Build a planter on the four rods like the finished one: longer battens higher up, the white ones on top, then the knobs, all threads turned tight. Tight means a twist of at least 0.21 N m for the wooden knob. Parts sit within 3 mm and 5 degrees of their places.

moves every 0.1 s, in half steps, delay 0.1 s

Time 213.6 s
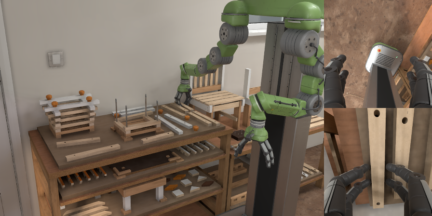C519 R538681799494600497412493453033t518476646i518524646m482524647r482475647e568598731 L600664565500600500423500564126t518574647i518426647m482426647r482574647e667614600

hold
Rt500502500i500498500m500497500r500503500
Rt500504500i500496500m500495500r500505500
Rm500495500
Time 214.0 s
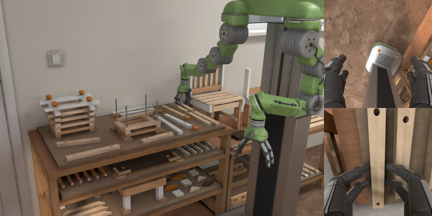C519 R537682799494600497412493453032t518476646i518524646m482524647r482476647e568598731 L600664565500600500423500564126t518574647i518426647m482426647r482574647e667614600

Rt500504500i500496500m500494500r500505500
Rt500502500i500496500m500499500r500501500
Rt500504499i500494498m500493497r500507498
Rt500511496i500483494m500481493r500518493
Rt500519492i500473488m500472487r500529487
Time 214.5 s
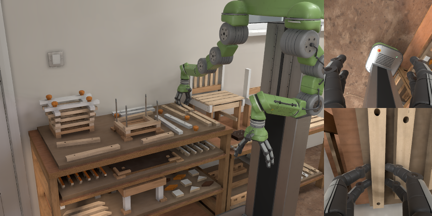C519 R537682799494600497412493453025t518479647i518521647m482520647r482479647e568598731 L600664565500600500423500564126t518574647i518426647m482426647r482574647e667614600

R500494498t500520491i500472487m500471486r500530486
R500474496i500473488m500472487
R496450490500496500500
R483438473500488500500
